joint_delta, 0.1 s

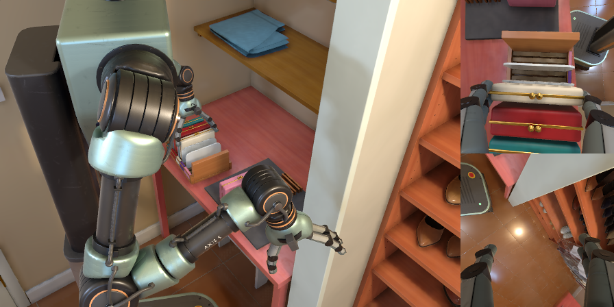R joints -23 18 142 12 -93 17, 362 -265 398, 41 0 -91, 91 -5 40, 126, tips 0 -75 146, 12 74 147, -12 74 147. L joints -28 44 64 85 -47 -24, 209 511 117, 16 -28 -95, -94 -34 -6, 126, tips 0 75 145, 12 -77 145, -12 -78 145. Torso joints 923. Base. Camera 112 -795 1185, 13 74 -66, 99 -17 0

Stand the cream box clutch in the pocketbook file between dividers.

L504497494494500499494t500472507i500524507m500525508 B500500500
